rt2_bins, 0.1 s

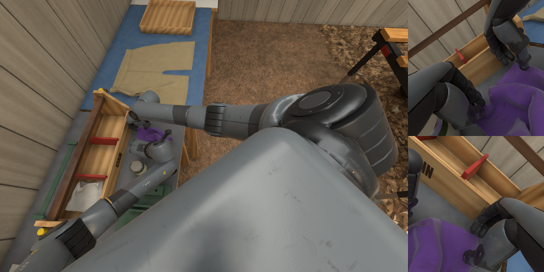R 619 -10 43, -2 -2 -100, 61 80 -3, 34, tips 17 22 124, 26 72 125, 6 72 125, -13 40 67. L 504 30 47, 25 7 -96, -72 -66 -23, 0, tips 17 -36 123, 24 -49 124, 6 -46 124, -14 -43 56. Base. Head -36 64. Camera 100 -36 783, 35 -26 -90, -58 -81 0

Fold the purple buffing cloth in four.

0 127 127 124 128 127 130 164 128 128 128 128 128 128 128 128 128 128 128 128 128 128 128 128 128 128 255 128 128 128 128 128 128 128 128 128 128 128 128 128 128 128 128 128
